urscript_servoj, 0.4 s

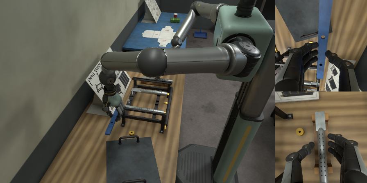R joints 77 67 -125 123 -22 -47 -151, 451 -299 61, 49 0 -87, 1 -100 1, 36, tips 0 -28 145, 23 26 146, 0 26 146, -23 26 147. L joints 102 34 -123 83 -68 16 -42, 578 271 179, -7 0 -100, 100 -1 -7, 17, tips 0 20 144, 23 -15 146, 0 -15 146, -23 -14 146. Torso joints 813. Base. Camera 286 985 933, 18 -76 -62, -97 -23 -1
servoj([1.3519, 1.1693, -2.1744, 2.1475, -0.3829, -0.8176, -2.6402]) # right
rq_move(182) # right
set_thumb([0.000, -0.028, 0.145]) # right
set_index([0.023, 0.026, 0.146]) # right
set_middle([0.000, 0.026, 0.146]) # right
set_ring([-0.023, 0.026, 0.147]) # right
servoj([1.7888, 0.5996, -2.1468, 1.4545, -1.1893, 0.2768, -0.7374]) # left
rq_move(220) # left
set_thumb([0.000, 0.020, 0.144]) # left
set_index([0.023, -0.015, 0.146]) # left
set_middle([0.000, -0.015, 0.146]) # left
set_ring([-0.023, -0.014, 0.146]) # left
set_torso([0.813])
set_base([0.000, 0.000, 0.0000])

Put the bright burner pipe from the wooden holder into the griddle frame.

servoj([1.3010, 1.1400, -2.1921, 2.0945, -0.2847, -0.8124, -2.6973]) # right
set_ring([-0.023, 0.026, 0.146]) # right
servoj([1.7911, 0.6006, -2.1460, 1.4569, -1.1910, 0.2770, -0.7365]) # left
rq_move(249) # left
set_thumb([0.000, -0.018, 0.123]) # left
set_index([0.023, 0.011, 0.132]) # left
set_middle([0.000, 0.002, 0.139]) # left
set_ring([-0.023, 0.012, 0.133]) # left
set_base([0.000, 0.000, 0.0001])
